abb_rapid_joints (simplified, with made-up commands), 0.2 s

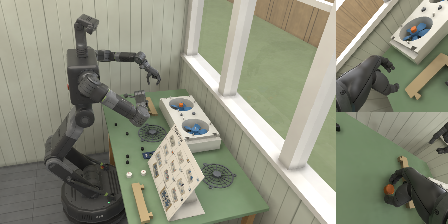R joints 54 15 -87 95 44 -51 16, 368 110 819, 1 0 -100, 38 92 0, 44, tips 15 17 125, 23 76 125, 7 76 125, -10 40 66, -21 39 60. L joints 47 56 -48 109 52 -68 29, 496 260 963, 0 0 -100, -97 26 0, 44, tips 15 -17 124, 24 -76 125, 6 -76 125, -10 -40 66, -22 -39 59. Torso joints 354. Base. Camera -34 -1679 2006, 27 80 -54, 96 -28 6
T_ROB_R: MoveAbsJ [54.0,14.7,-86.9,94.7,44.2,-50.7,16.4], v10, fine, tool0;
T_ROB_R: g_MoveTo 43.8;
T_ROB_R: Set_thumb [15.0,17.5,124.7];
T_ROB_R: Set_index [23.4,76.4,125.3];
T_ROB_R: Set_middle [6.6,76.2,125.5];
T_ROB_R: Set_ring [-9.8,39.9,66.1];
T_ROB_R: Set_little [-21.2,39.4,59.6];
T_ROB_L: MoveAbsJ [47.0,55.8,-47.8,108.6,52.0,-67.8,29.1], v10, fine, tool0;
T_ROB_L: g_MoveTo 43.8;
T_ROB_L: Set_thumb [15.1,-17.3,124.4];
T_ROB_L: Set_index [23.6,-76.3,125.3];
T_ROB_L: Set_middle [6.1,-75.9,125.1];
T_ROB_L: Set_ring [-9.9,-40.1,66.1];
T_ROB_L: Set_little [-21.6,-38.7,59.1];
Set_torso [353.5];
Set_base [0.0,0.0,0.0];

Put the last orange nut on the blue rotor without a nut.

T_ROB_R: MoveAbsJ [53.9,15.0,-87.0,95.1,44.1,-50.7,16.5], v10, fine, tool0;
T_ROB_R: g_MoveTo 44.1;
T_ROB_R: Set_thumb [15.0,17.4,125.0];
T_ROB_R: Set_index [23.3,76.6,125.3];
T_ROB_R: Set_middle [6.6,76.9,125.2];
T_ROB_R: Set_ring [-9.8,39.9,66.7];
T_ROB_R: Set_little [-20.9,39.3,60.2];
T_ROB_L: MoveAbsJ [47.1,55.8,-47.8,108.6,52.0,-67.9,29.0], v10, fine, tool0;
T_ROB_L: g_MoveTo 44.0;
T_ROB_L: Set_thumb [15.0,-17.3,124.4];
T_ROB_L: Set_index [23.6,-76.2,125.0];
T_ROB_L: Set_ring [-10.0,-40.2,65.6];
T_ROB_L: Set_little [-21.0,-39.5,58.7];
Set_base [0.1,0.0,0.0];
